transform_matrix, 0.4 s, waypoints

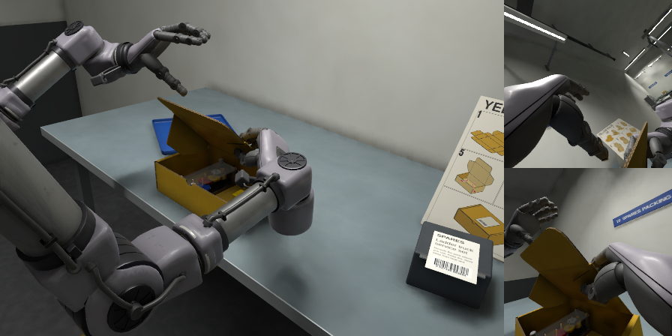R 573 -21 958, 11 93 -36, 71 18 68, 4, tips 15 39 123, 21 58 125, 5 58 124, -12 58 121, -30 57 109. L 529 81 1114, 39 -84 -37, -12 36 -93, 96, tips 15 11 123, 26 -105 125, 5 -105 125, -16 -105 122, -39 -99 105. Base. Camera 30 -562 1317, 65 60 -47, 69 -72 4
right matrix: -0.696 0.710 0.106 0.573 0.327 0.182 0.927 -0.021 0.639 0.680 -0.359 0.958; gripper: 0.004; thumb: 0.015 0.039 0.123; index: 0.021 0.058 0.125; middle: 0.005 0.058 0.124; ring: -0.012 0.058 0.121; little: -0.030 0.057 0.109
left matrix: -0.911 -0.119 0.395 0.529 -0.410 0.356 -0.839 0.081 -0.041 -0.927 -0.374 1.114; gripper: 0.096; thumb: 0.015 0.011 0.123; index: 0.026 -0.105 0.125; middle: 0.005 -0.105 0.125; ring: -0.016 -0.105 0.122; little: -0.039 -0.099 0.105
base: 0.000 0.000 0.000

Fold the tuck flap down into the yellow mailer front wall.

right matrix: -0.684 0.723 0.095 0.573 0.325 0.186 0.927 -0.020 0.653 0.665 -0.363 0.957; gripper: 0.000; thumb: 0.018 0.064 0.111; index: 0.021 0.042 0.118; middle: 0.005 0.050 0.120; ring: -0.012 0.054 0.120; little: -0.031 0.057 0.109
left matrix: -0.912 -0.121 0.392 0.521 -0.408 0.357 -0.840 -0.011 -0.038 -0.926 -0.376 1.094; thumb: 0.015 0.012 0.123; middle: 0.005 -0.106 0.125; ring: -0.016 -0.106 0.122; little: -0.040 -0.101 0.104
